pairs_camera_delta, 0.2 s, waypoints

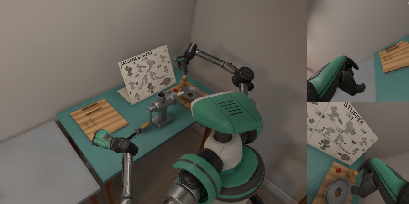R 196 -208 1512, 18 72 67, -43 -55 72, 30, tips 15 16 124, 15 78 125, 6 43 74, -10 40 66, -21 39 60. L -249 189 1080, -44 45 78, 71 71 0, 31, tips 15 -15 124, 15 -79 125, 6 -44 74, -10 -41 66, -21 -39 59. Base. Camera 1070, 4 -74 -67

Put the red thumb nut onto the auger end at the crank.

R: position x=-11 y=+25 z=+37 rotation rx=+3.7 ry=+7.8 rz=-3.9 grip=+1 thumb thumb_x=+0 thumb_y=-1 thumb_z=+0 middle middle_x=+0 middle_y=+0 middle_z=+0 ring ring_x=+0 ring_y=+0 ring_z=+0 little little_x=+0 little_y=+0 little_z=+1 | L: position x=-1 y=+0 z=+0 rotation rx=-0.2 ry=-0.6 rz=-0.1 grip=+1 thumb thumb_x=+0 thumb_y=+0 thumb_z=+0 index index_x=+0 index_y=-1 index_z=+0 middle middle_x=+0 middle_y=+0 middle_z=-1 ring ring_x=+0 ring_y=+0 ring_z=+0 little little_x=+0 little_y=+0 little_z=-1 | base forward=+0 left=+0 turn_left=+0.0
